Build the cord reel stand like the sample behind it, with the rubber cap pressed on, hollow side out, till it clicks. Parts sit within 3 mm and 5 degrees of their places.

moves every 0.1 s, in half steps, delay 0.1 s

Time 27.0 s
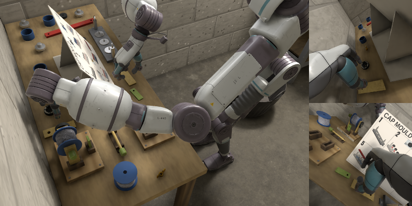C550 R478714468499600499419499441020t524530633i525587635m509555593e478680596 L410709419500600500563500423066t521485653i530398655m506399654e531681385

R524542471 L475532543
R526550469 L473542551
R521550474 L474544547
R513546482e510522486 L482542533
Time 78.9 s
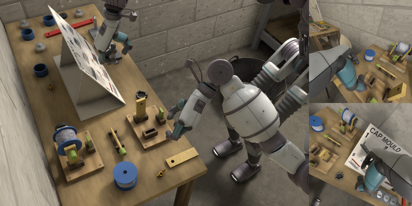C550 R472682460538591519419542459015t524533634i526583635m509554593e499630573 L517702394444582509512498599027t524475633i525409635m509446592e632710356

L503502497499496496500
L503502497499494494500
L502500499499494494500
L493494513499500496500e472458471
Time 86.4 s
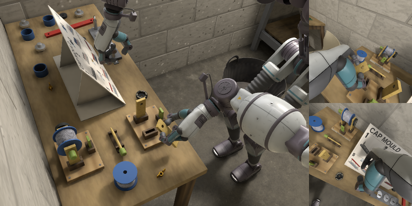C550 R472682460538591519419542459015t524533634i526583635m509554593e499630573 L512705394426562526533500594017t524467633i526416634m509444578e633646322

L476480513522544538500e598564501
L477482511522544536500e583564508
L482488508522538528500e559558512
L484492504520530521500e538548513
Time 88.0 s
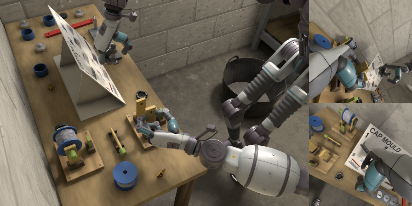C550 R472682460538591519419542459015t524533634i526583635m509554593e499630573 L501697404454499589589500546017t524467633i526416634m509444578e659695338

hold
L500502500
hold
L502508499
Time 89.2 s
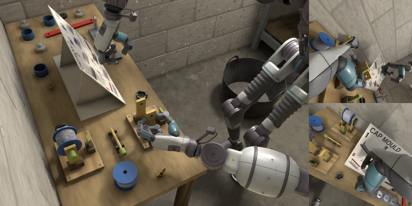C550 R472682460538591519419542459015t524533634i526583635m509554593e499630573 L502701404453500588588500547017t524467633i526416634m509444578e660696339

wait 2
L500504500
L500508500
L500516500
L500520498e498500500
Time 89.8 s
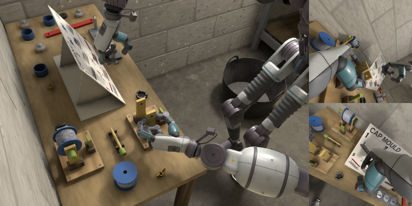C550 R472682460538591519419542459015t524533634i526583635m509554593e499630573 L502702404453500588588500547017t524467633i526416634m509444578e660697340

L500522500e498500500
L498516500500500498500e500502502
L500514502
L500506500
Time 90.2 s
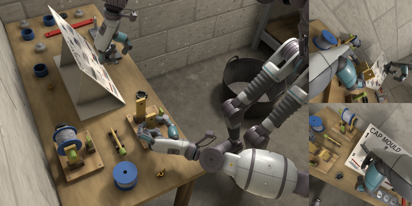C550 R472682460538591519419542459015t524533634i526583635m509554593e499630573 L502706404453500588588499547017t524467633i526416634m509444578e659697340

hold
hold
L500502500
Rt500497505i499505507m499500505
Rt500485515i499519517m499505525
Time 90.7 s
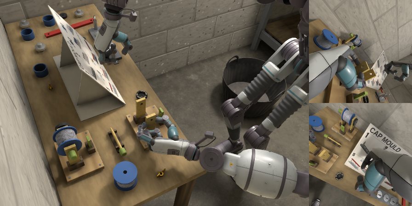C550 R472682460538591519419542459015t524533634i526583635m509554593e499630573 L502707404453501588588499547017t524467633i526416634m509444578e660698340

Rt501472519i501536518m497531550
Rt501464513i503535510m497559552
Rt499468504i506525501m499568533
Rt496481499m501540513
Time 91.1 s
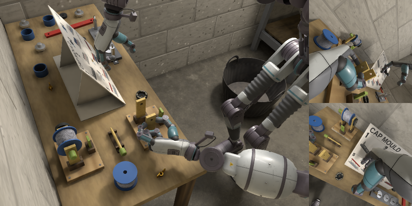C550 R472682460538591519419542459089t525500653i527623655m505595650e499630573 L502707404453501588588499547017t524467633i526416634m509444578e660698340

Rm501523501
hold
Ri500501500
hold
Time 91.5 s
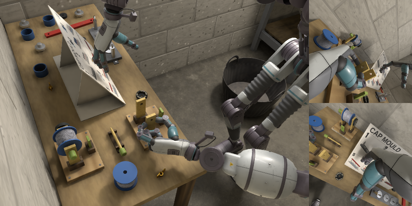C550 R472682460538591519419542459119t521487652i530629654m506629655e499630573 L502707404453501588588499547017t524467633i526416634m509444578e660698340

Lt500494499
Lt500497499i500503499
Lt500500499i500501500
Lt500501500i500499500
Lt500501500
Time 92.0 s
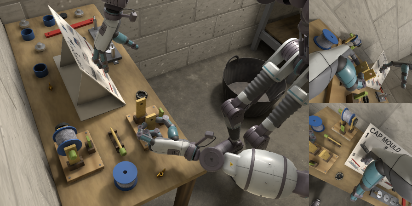C550 R472682460538591519419542459119t521487652i530630653m506630654e499630573 L502707404453501588588499547018t525468633i525415635m509444578e660698340

Lt500501500i500499500
Lt500502500i500499500
Lt500504500i500497499
hold
Li500498500m500501504
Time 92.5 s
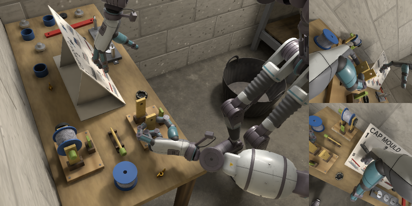C550 R472682460538591519419542459119t521487652i530630653m506630654e499630573 L502707404453501588588499547023t525471633i525412634m509444578e660698340

Rt500504501 Lm500501507
R500496490500500502500t500507501i500496501m500496500 L501500496m500500507
R502488476497502503500t500508501i500493501m500493500 L505500489m500500508
R505474446496506507500t500506500i500490501m500490500 L515500473m500500507
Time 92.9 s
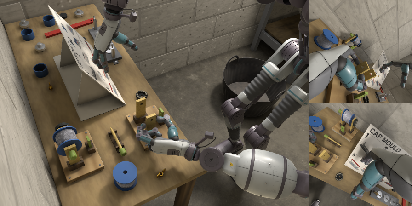C550 R472682459537591519419542459115t522492653i530627654m506628654e499630572 L502707403453501588588499547024t525473633i525411634m509445585e660698340

R508462416495510511500t500505500i500495500m500490500 L525498455498500500500m500501506
R513460390495512513500t500504500i500496500m500495500e474480411 L544484447491500496500
R515466378494512515500t500502500i499500500m499500500e475480399 L559466451480502491500
R513478398495510513500t500506500i500496500m500499500e482484413 L558458467476502488500
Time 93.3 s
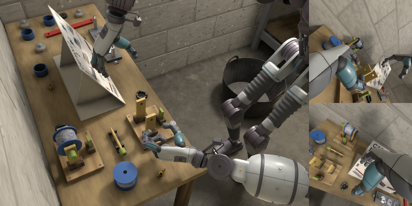C550 R473675441532594513414534463099t522498653i530619655m506618654e495628560 L508705395453505588588499547024t525473633i525411634m509446592e665692337

R507492436496508509500t500501500i500499500m500498500 L543468486478500488500
R503500464496506507500t500502500m500499500 L527476500483500492500
R501502471t500498500i500499500m500499500 L522478503485502492500
R503500470499502504500m500499500 L520478501487502493500
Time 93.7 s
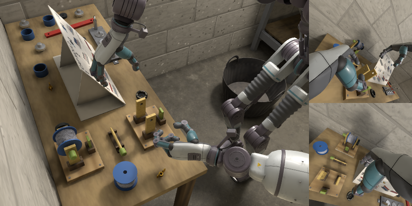C550 R475673428526596509410528467096t522501653i530618655m506617654e493626547 L517700392454520586588500547024t525473633i525411634m509446592e671671326

R504500466499504506500 L522478495485502492500
R504500466499504506500 L523480497485502492500i499500501
R504500468497504503500 L523476497485500492500
R503502472497504503500 L523480499487500493500
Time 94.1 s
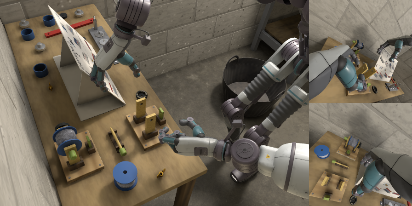C550 R475673420523597508408525469096t522500653i530616655m506616654e492626540 L521696391456531584588500547024t525473633i525411635m509446592e672655321

R505506472499502504500 L520480501487502493500
R503506472499502504500 L519484498487502493500e498430489
R503506472499504506500e498494475 L517484496487502493500e502434492
R503508472 L519484498487500493500
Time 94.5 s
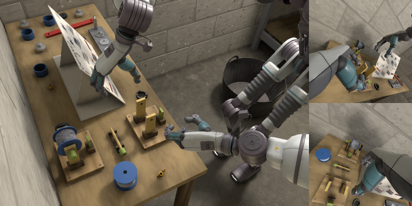C550 R476674415521598507407522471096t522499653i530616655m506616654e492627535 L525692391457540581588499547024t525473633i525411635m509446592e672640318

R505506472499502504500 L516480500487500493500
R503506472499502504500 L518484500487502493500
R503506472499504506500 L517484498487502493500
R503506472 L519484498487502493500
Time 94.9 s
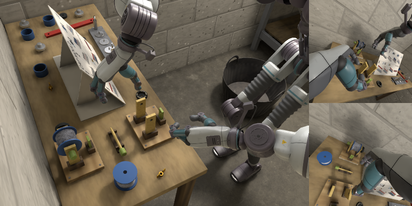C550 R476675409518598506406519473096t522499653i530616655m506616654e492626529 L529689390459549577588499547024t525473633i525411635m509446592e673628317

R504510468497504503500 L519482498485500492500
R504512466497504505500 L519482497483500492500e505440505
R504516466499504506500e502502467 L521480499483502492500
R505516464499504506500e503500464 L521480497484502490500
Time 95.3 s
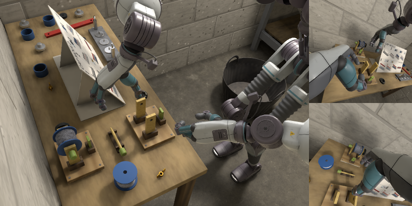C550 R477677403516599504405516475096t522499653i530616655m506616654e492628523 L533686390461557573588500547024t525473633i525411635m509446592e674616318

R503514464499504506500 L522478495483500492500e506440510
R504518466499504504500 L522480495483500492500e517464508
R506520460499504506500 L526478496480500489500e523482508
R508538434498506510500 L538466489469500482500e537482509
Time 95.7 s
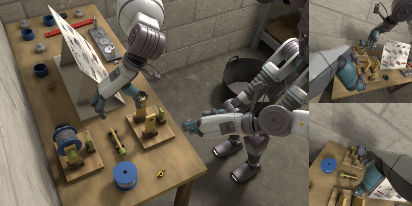C550 R477681395513599503403513478096t522499653i530616655m506616654e492628516 L538682388465568565588500547024t525473633i525411635m509446592e677606320

R512556410497510514500 L552456482456502477500e545486511
R512570400499512514500 L558456475449504473500e535496509
R513572406499510514500 L556464466447502471500e517504504
R507556428497508512500 L545474451446502470500e502500499
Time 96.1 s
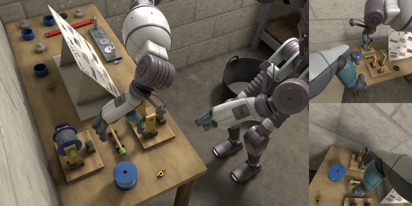C550 R479692377505600501401505485096t522499653i530616655m506616654e496633499 L549675383478588541588500547024t525473633i525411635m509446592e685605321

R505540456 L536488439447502473500e488500499
R499516479497502505500 L519506424452502476500e483510494
L504524415462500480500e477526492
L496528425474500488500e485534492
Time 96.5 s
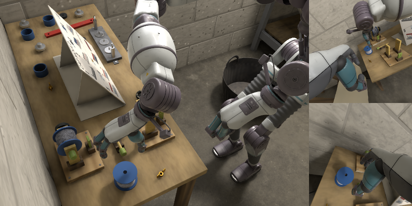C550 R480699369500600500401500487096t522499653i530616655m506616654e500637488 L556674369495599509589500546024t525473633i525411635m509446592e685606321

L494524449485500492500e491528494
L494512474
L496504491
hold
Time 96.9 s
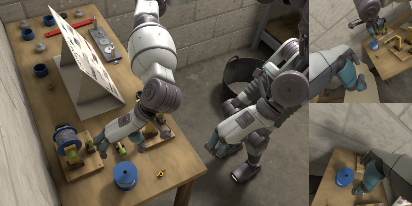C550 R480699369500600500401500487096t522499653i530616655m506616654e500637488 L556678359500600500589499546024t525473633i525411635m509446592e683611320

hold
R502508492
R504518483
R508530467
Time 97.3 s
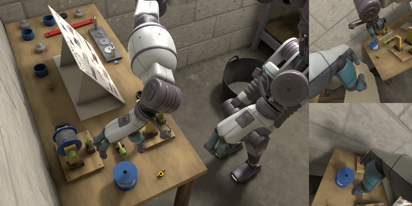C550 R480700368500600500401500487096t522499653i530616655m506616654e500637488 L556678359500600500589500546024t525473633i525411635m509446592e683611320

R509540457
R508546461
R507550471500500500500
R504548484e511518480
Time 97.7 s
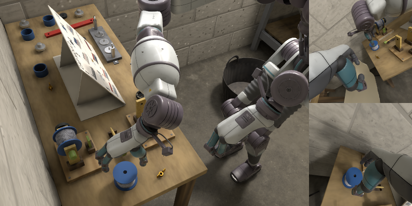C550 R481708361500600500401500487096t522499653i530616655m506616654e504642480 L556678359500600500589500546024t525473633i525411635m509446592e683611320

R501546494
R500540500
R502534500
R500522500
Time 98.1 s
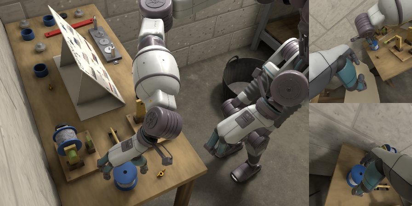C550 R482717359500600500401500487096t522499653i530616655m506616654e506646478 L556678359500600500589500546024t525473633i525411635m509446592e683611320

R500512500
hold
hold
hold
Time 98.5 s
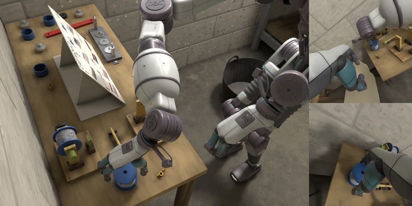C550 R482719359500600500401500487096t522499653i530616655m506616654e506648478 L556678359500600500589500546024t525473633i525411635m509446592e683611320

Rt500504500i500497500m500496500
Rt500507500i500494500m500493500
Rt500510500i500491500m500490500
Rt500511500i500490500m500489500
Rt499512500i500489500m500489500
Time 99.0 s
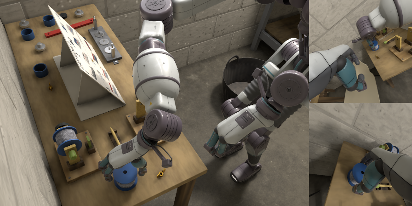C550 R482719359500600500401500487080t522507653i530608655m506608654e506648478 L556678359500600500589500546024t525473633i525411635m509446592e683611320

Rt499511500i500489500m500489500
Rt500510500i500489500m500489500
Rt500496500i500494500m500489500
Rt501503500i500497500m500500499
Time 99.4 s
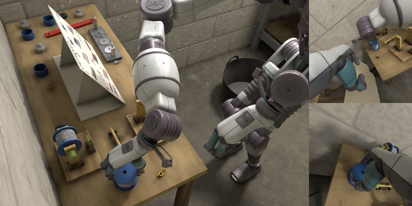C550 R482719359500600500401500487059t521517653i530598655m506596655e506648478 L556678359500600500589500546024t525473633i525411635m509446592e683611320

Rt501516498i500492499m500499499
Rt502530495i500487497m500497498
Rt502530495i500483497m500493499
Rt502528495i499478496m500489498
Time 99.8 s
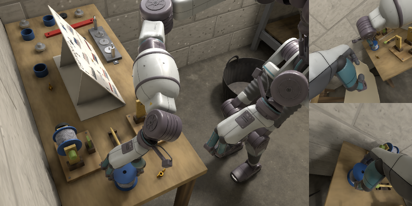C550 R482719359500600500401500487054t522521652i530597654m506595654e506648478 L556678359500600500589500546024t525473633i525411635m509446592e683611320

hold
hold
hold
R500496500
R500492500 L498502500t499498500i500502500
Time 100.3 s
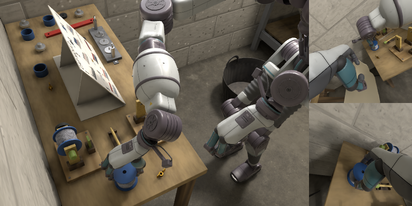C550 R482719359500600500401500487052t522522653i530596654m505593654e506648478 L556678359500600500589500546024t525473633i525411635m509446592e683611320

R500482500 L487506503i500502499
R500470502 L469514507t500496499i501504498m500500498e458502494
R496452516492500498500 L439528512t500501500i500501500m500500501
R491440535482498498500e465476568 L414542516t500499500i500502500m499500500
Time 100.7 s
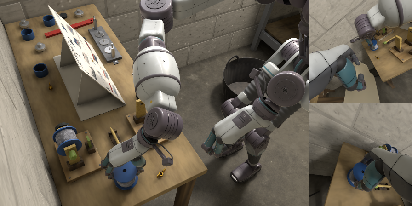C550 R482716359500600500401500487052t522522653i530596654m505593654e506646478 L553679360500600500589500546021t524471633i525413634m509446592e679611319

R484434564468496494500e450486622 L401544519t500501501i500499501m499500501
R483432586459494492500e448500662 L402542523t500499500
R482436601451492490500e458530687 L404540522
R485438603447492489500e479560695 L406542520
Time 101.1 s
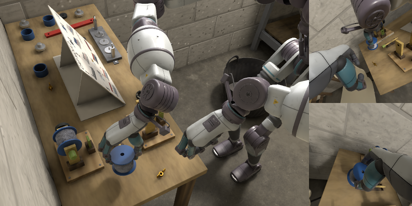C550 R480703369503598481401500485052t522522653i530596654m505593654e497644500 L534688363501600500589499546020t524470633i525414635m508446592e656608318

R484442607445492489500t501527495 L405544518
R484442609444492486500 L401544517e392508519
R483446611442490486500 L397546518e391510525
R487448612440490485500 L394548519
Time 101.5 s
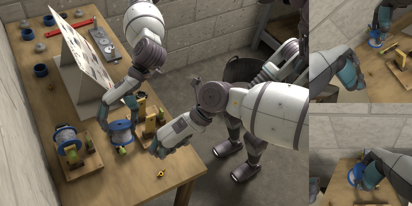C550 R477692386510587451402499480052t521522653i530596654m505593654e495654539 L517695366501600500589499546020t524470633i525413635m508446592e633609321

R490458615438488483500 L394552521500502502500
R493458614439488481500e566522667 L394544519e400522537
R497470613439486479500e570510651 L410540515e412518538
R504480610439484479500e569504630 L434528511
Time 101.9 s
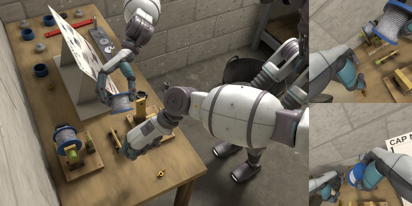C550 R475680410524554420404500472052t521522652i530596654m505593654e505661575 L493707371501600500589499545020t524470633i525413635m508446592e611613328

R513496608441484479500e562494608 L462518505
R522514602448482479500 L484506500
R530526588457482481500
R526528564471486485500
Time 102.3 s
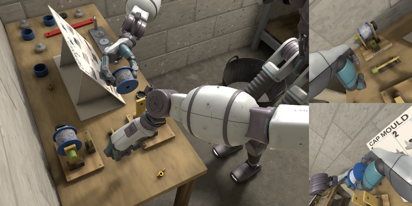C550 R478677431538516409408500461052t521522652i530596654m505593654e518659598 L483711373500600500589500545020t524470633i525413635m508446592e602615332

R520526538482490489500
R508514516
hold
L500500500
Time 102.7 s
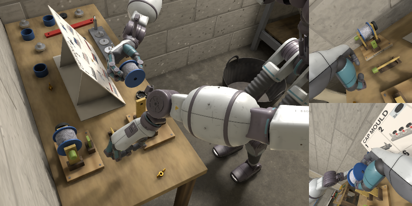C550 R483681440545500411411500455052t521522652i530596654m505593654e521657603 L483711373500600500589500545020t524470633i525413635m508446592e602616332

hold
L499502504
L495510511
L491522520
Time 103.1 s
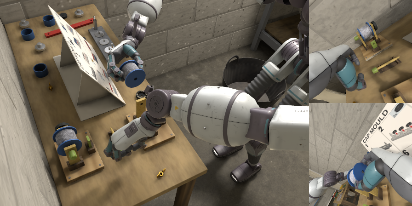C550 R483681440546500411411500454052t521522652i530596654m505593654e521657603 L483711373500600500589500545020t524470633i525413635m508446592e602616332

L483538535500498500500
R500500500 L481550543
L482556539e461528523
L488554524
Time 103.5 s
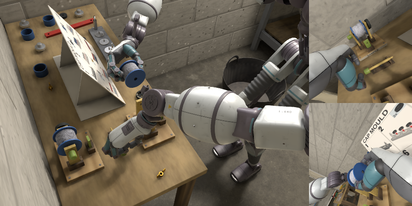C550 R483681440546500411411500454052t521522652i530596654m505593654e521657603 L480718379500600500589500546020t524470633i525413635m508446592e596620336

L495544511
L501536502
L500520498
L500512498
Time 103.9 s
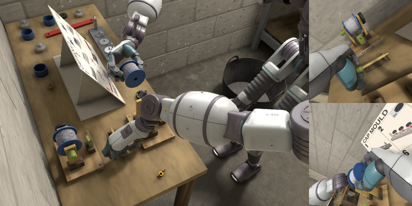C550 R483681440546500411411500454052t521522652i530596654m505593654e521657603 L479728382500600500589500546020t524470633i525413635m508446592e592626338

hold
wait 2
Lt500499500i500501500
Lt500496500i500504500
Lt500495500i500505500
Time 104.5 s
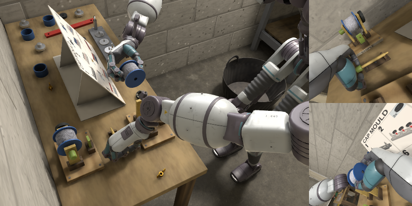C550 R483681440546500411411500454052t521522652i530596654m505593654e521657603 L479729382500600500589500546019t524469633i525414635m508446592e592627338

Li500505500
Li500505500
Li501505500
Lt500499500i501505500
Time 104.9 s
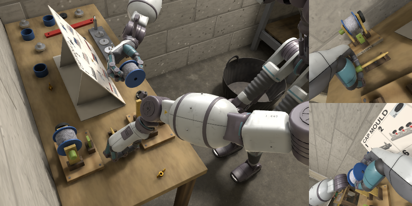C550 R483681440546500411411500454052t521522652i530596654m505593654e521657603 L479729382500600500589500546011t524465633i526420635m508446592e592627338

Lt500498500i501505500
Rt501527495m501490497 Lt500497500i500505500
Lt500499500i499500500
Lt501496498i501504497m501500499
